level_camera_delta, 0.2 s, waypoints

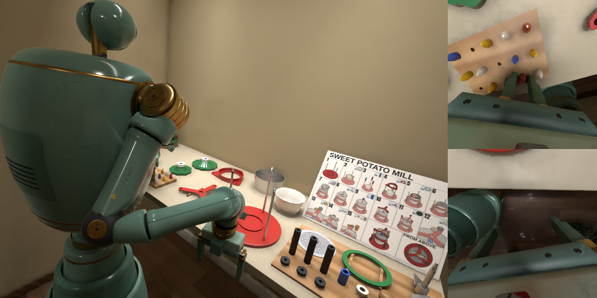R 44 509 473, 0 100 0, 91 0 -42, 110. L -280 475 903, 0 100 0, 33 0 -94, 24. Base. Camera 508, 4 32 95, 99 -11 0

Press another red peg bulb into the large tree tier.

L500502499500500500500 B500500500
